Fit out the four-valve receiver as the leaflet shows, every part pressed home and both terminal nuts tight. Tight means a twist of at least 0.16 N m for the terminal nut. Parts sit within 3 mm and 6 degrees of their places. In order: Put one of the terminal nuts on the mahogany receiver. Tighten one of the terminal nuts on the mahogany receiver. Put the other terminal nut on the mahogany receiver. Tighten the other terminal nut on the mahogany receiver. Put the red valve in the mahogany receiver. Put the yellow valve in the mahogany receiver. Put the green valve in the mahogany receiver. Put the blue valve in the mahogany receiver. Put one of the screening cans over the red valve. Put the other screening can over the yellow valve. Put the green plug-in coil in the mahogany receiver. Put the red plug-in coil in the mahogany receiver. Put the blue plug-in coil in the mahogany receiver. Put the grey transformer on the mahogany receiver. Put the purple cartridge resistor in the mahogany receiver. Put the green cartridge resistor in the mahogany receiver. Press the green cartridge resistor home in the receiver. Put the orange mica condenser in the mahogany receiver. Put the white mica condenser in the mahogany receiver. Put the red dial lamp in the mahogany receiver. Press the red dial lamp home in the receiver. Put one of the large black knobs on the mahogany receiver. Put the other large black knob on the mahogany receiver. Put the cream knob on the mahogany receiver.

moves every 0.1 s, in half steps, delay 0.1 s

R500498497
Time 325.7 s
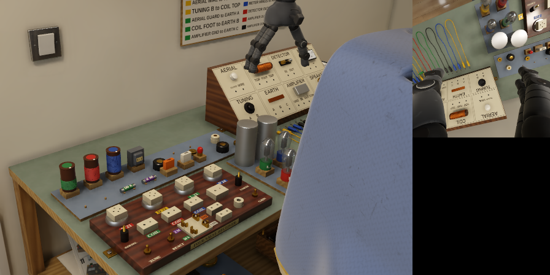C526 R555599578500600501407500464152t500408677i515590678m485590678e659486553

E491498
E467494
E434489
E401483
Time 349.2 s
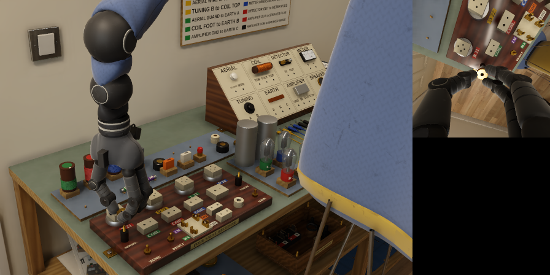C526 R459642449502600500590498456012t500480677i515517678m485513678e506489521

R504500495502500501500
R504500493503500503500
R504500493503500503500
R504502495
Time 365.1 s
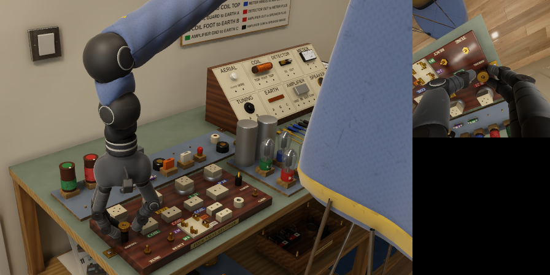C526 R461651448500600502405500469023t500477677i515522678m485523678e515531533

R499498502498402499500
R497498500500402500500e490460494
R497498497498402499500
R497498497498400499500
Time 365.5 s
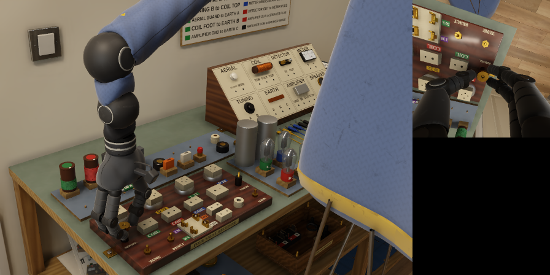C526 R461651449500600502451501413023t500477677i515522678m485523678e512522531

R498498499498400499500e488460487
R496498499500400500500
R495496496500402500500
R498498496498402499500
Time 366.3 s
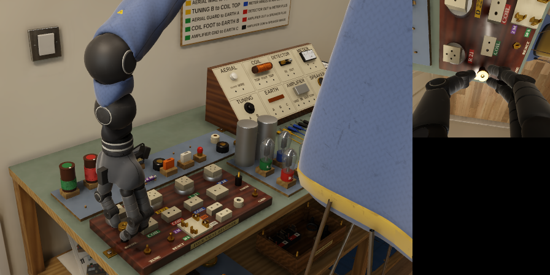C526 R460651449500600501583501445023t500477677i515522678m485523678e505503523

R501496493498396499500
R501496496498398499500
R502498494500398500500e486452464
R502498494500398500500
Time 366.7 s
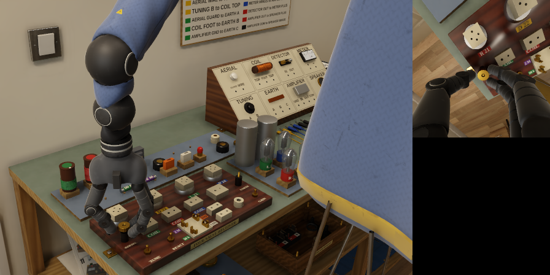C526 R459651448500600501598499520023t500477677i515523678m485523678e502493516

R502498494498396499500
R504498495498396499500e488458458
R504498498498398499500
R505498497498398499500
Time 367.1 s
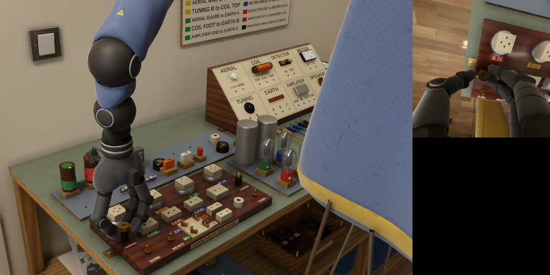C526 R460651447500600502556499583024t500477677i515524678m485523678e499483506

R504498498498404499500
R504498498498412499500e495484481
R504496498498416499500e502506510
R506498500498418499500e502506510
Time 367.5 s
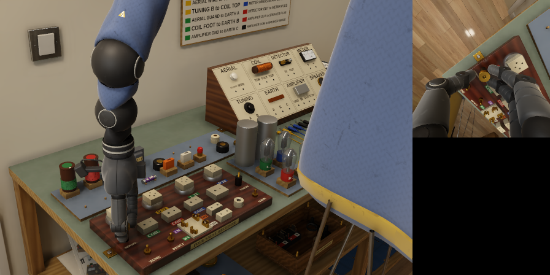C526 R460651447500600501487499599023t500477677i515523678m485523678e497476498

R504498501500418500500e502508510
R503498500500422500500
R503498500500450500500
R501496498500482500500
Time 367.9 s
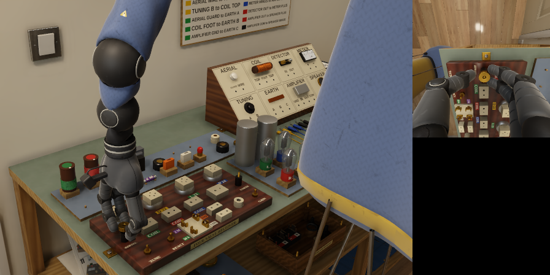C526 R461651447500600501433499574023t500477677i515523678m485523678e497476499

hold
hold
R501500498500500500500t500503500i500496500
Rt500505500i500495500
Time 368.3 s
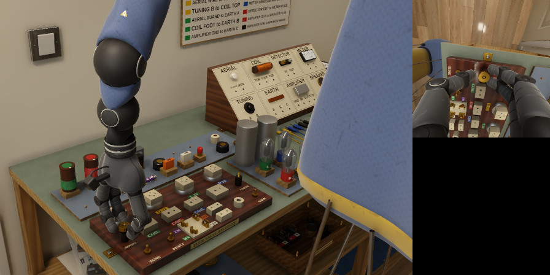C526 R461651447500600501427499568023t500477677i515523678m485523678e497475498

Rt500505500i500495500
Rt500505500i500494500
Rt500505500i500499500
Rt500502500
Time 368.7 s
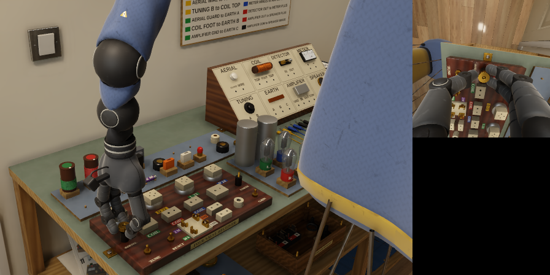C526 R461651447500600501427499568016t500482677i515518679m485523678e497475498

Rt500503498i500496498m500496499
Rt500506497i500492497m500493498
R501498498500504500500t500507497i500491497
R501496498500540500500i500493498
R500496497502580501500
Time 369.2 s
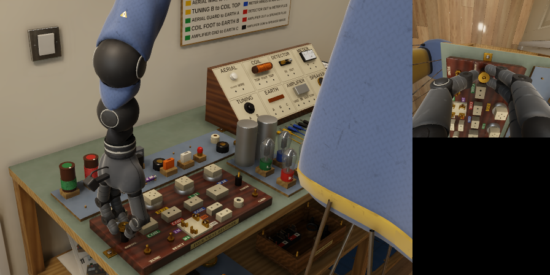C526 R461651447500600501428499569012t500484676i515517678m485522678e497475498

R500496497502600501500t500507497i500493498m500493498
R500496497502604501500t500508496i500492497
R498496499502606501500t500509496i500491496m500491497
R498496499502604501500t500510496i500490496
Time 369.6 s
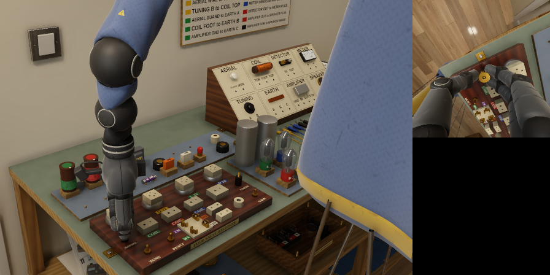C526 R460651447500600501487499599012t500484676i515517678m485522678e499484508

R501496498502606501500
R501496498502606501500i500491497e515550538
R501496498502604501500
R501496498502604501500
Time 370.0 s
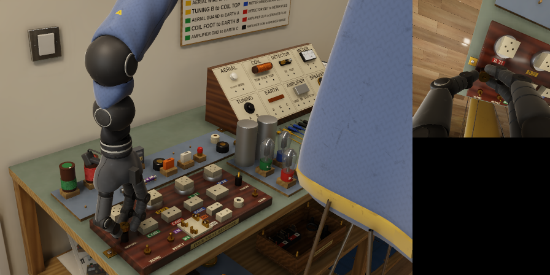C526 R459651448500600502561499579011t500484676i515516678m485521678e502495517

R503496497502606501500e515550531
R503496497500606503500
R503496497499602502500
R503496497500602500500e515548523
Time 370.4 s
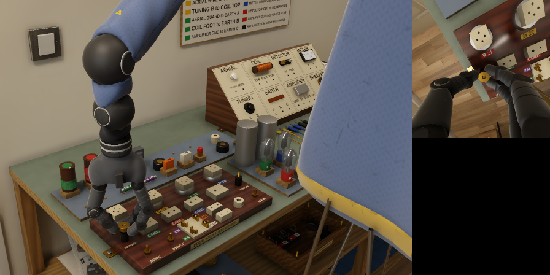C526 R459651449500600502599500514011t500484676i515516678m485521677e506505524

R503496497502600501500
R502496494502598501500
R504496495500600500500
R501496496500600500500e514542514
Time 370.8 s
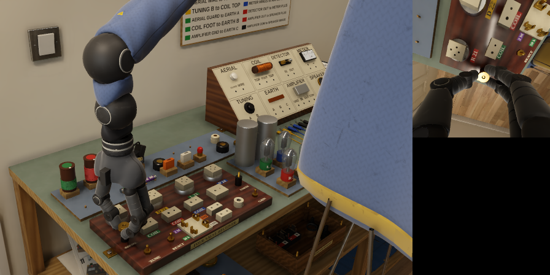C526 R460651449500600502582501443011t500483676i515516678m485520677e510515529

R502496494502600501500
R502496494502600501500
R502496494502602501500e514538512
R502496494502602501500i500493497m500495498
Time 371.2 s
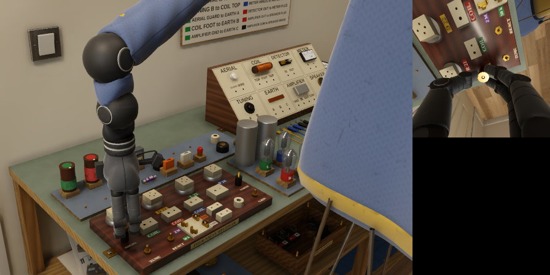C526 R461651450500600501521501402011t500483676i515515678m485520677e513524532

R501496493502600501500
R500496494502600501500
R500496494502598501500
R500496494500596503500e512532505
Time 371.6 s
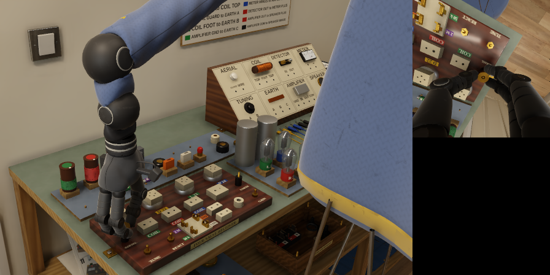C526 R461651449500600502449502414012t500483676i515515678m485520677e515533533

R500496494500596503500
R500496494502594501500
R500496494502590501500e503512500
R498496493502588501500e493484496
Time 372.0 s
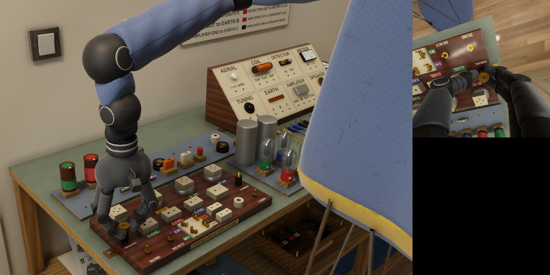C526 R462651448500600501408501460012t500483676i515515678m485520677e518540534

R498496496500586500500e497490500
R498496496500572500500
R500496497502540501500
hold
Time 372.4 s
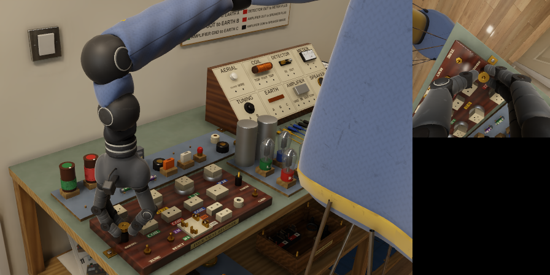C526 R462651448501600501404500529012t500484676i515515678m485521677e517540533

Rt500510496i500493498
Rt500511495i500492497m500493498
Rt500507497i500495498m500496499
Rt500501500i500499500m500499500e497482503
Rt500499500i500501500m500501500
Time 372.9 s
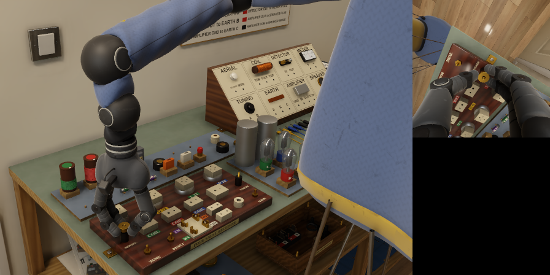C526 R462651448500600502406500534012t500484676i515516678m485521677e517540533

Rt500497500i500502500m500503500e497488500
Rt500497500i500504500m500504500
Rt500497500
Rm500500499
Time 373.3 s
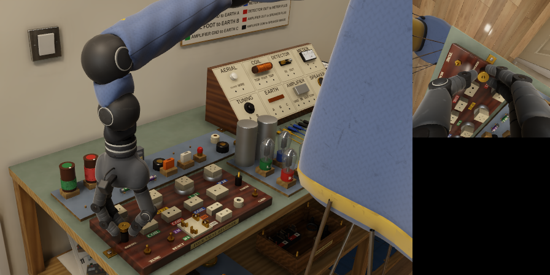C526 R461651448500600502406499534018t500480677i515518678m485523678e516537533

Rm500497500
Rm500496500
Re496486499
hold
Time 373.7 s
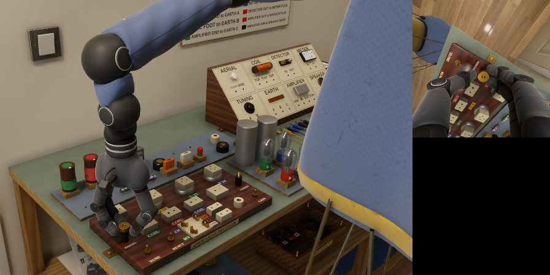C526 R462651448500600502406499534020t500478677i515520679m485522678e516537533

hold
R501498498498484499500e506508505
R500498500498448499500
R499498502500418500500
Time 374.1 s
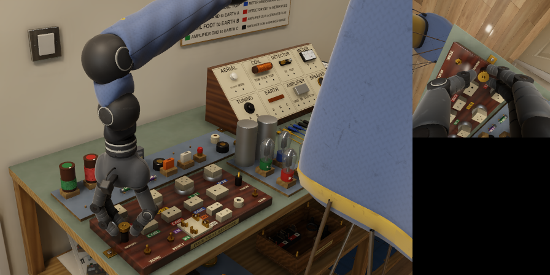C526 R462651448501600501403500525020t500478677i515520679m485521678e516535533

R500498500500404500500
R500498500498402499500e493468499
R499498502498404499500
R499498502500404500500t500499500i500501500e488460493
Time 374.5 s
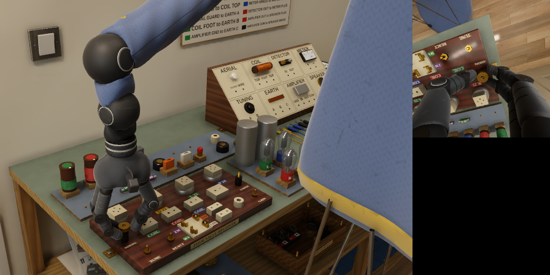C526 R461651449500600501410501456019t500478677i515520679m485521678e514530533

R498498499500402500500t500498500i500502500m500501500
R497498500498402499500
R497498500500404497500e488462490
R496496499500404500500
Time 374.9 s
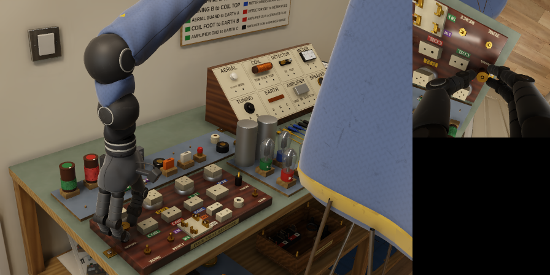C526 R461651449500600501463501407022t500477677i515522679m485522678e512522531

R497498497498402499500e488456487
R497498497498402499500
R497498497500402500500
R498498496500398500500
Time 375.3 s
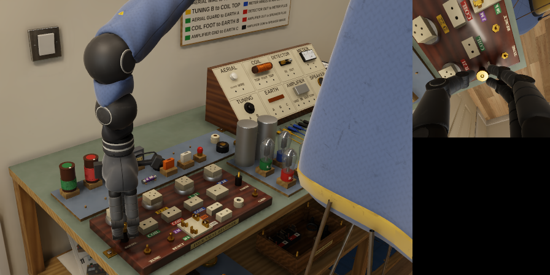C526 R460651449500600501535501406023t500476677i515522679m485522678e509512528

R498496496498400499500e485452477
R500498494500400497500
R497498495500398500500
R498498493498398499500e485458469
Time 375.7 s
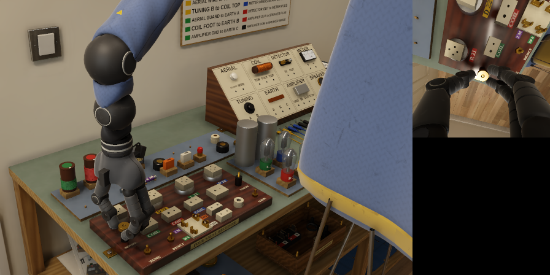C526 R459651448500600502590500457023t500476677i515522679m485522678e505502522

R501498496498400499500
R502498494498398499500e486452464
R502498494498396499500
R502496494498396499500
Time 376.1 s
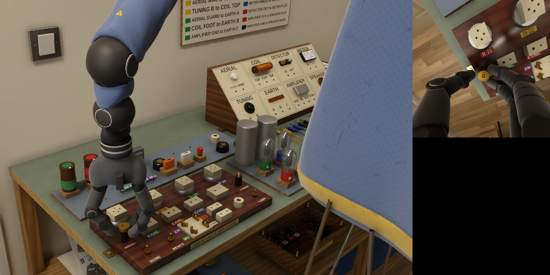C526 R459651448500600502595499531023t500476677i515523679m485522678e501492514

R504496495498394499500i500499499m500501500e486456457
R504498495498394499500
R505498497498402499500
R504498498498412499500e491464458
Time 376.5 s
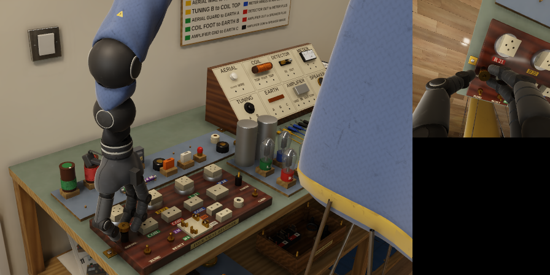C526 R460651447501600502544498590024t500476677i515524678m485523678e498482504

R503498500498418499500e495478475
R504498498498418499500e502506510
R506498500500418500500e502504510
R504498501500418500500e502504507
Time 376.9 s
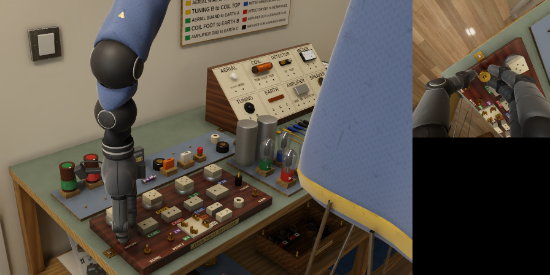C526 R461651447501600502483499599024t500476677i515523678m485523678e497477499

R503498500498418499500e502502504
R503498500498420499500e500496497
R503496500500442500500e500498500
hold
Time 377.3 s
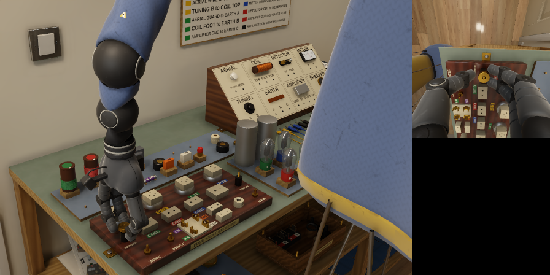C526 R461651447500600502430499572024t500476677i515523678m485523678e497476499

R503498497500496500500
R501498498m500499500
Rt500502500i500499500m500500501
Rt500505500i500495500m500501500
Rt500505500
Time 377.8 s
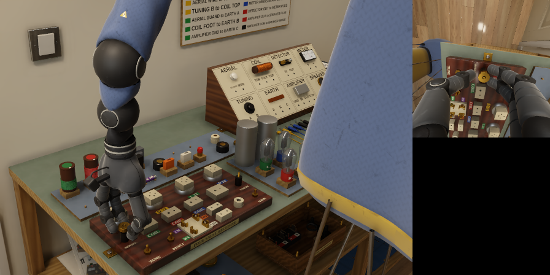C526 R461651447500600502427499568023t500477677i515522678m485524678e497476499

Rt500505500i500495500
Rt500505500i500501500
Rt500505500i500501500
Rt500501500i500498500
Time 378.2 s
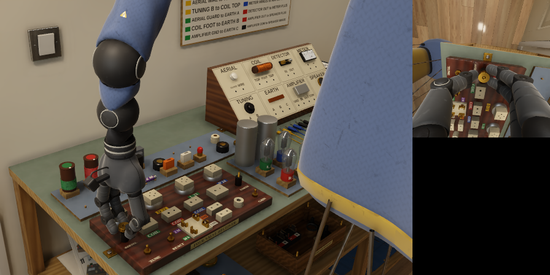C526 R461651447500600502427499568016t500484677i515520678m485525678e497476499

Rt500503498i500494498m500497499
Rt500506497i500492498m500494499
Rt500507496m500494498
Rt500506497m500495499
R501498498500532500500t500507497i500493498
R500498497500574500500
R498498499502598501500t500508497i500493497m500495498
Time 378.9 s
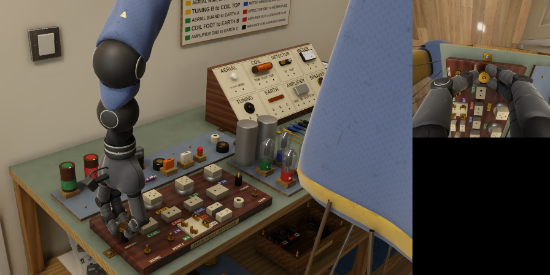C526 R461651447500600502433499575012t500485676i515518678m485522678e497478501

R498498499502604501500t500509497i500492497m500494498
R498498499502604501500t500510496i500491497m500493498
R498498499502604501500m500494498e512550539
R500498497502604501500
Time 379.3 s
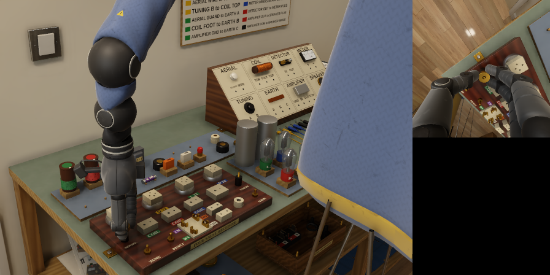C526 R460651447500600501503499600011t500485676i515517678m485521677e500488511

R501498498502604501500
R501498498502604501500
R501496498502604501500e517548535
R503496500502604501500
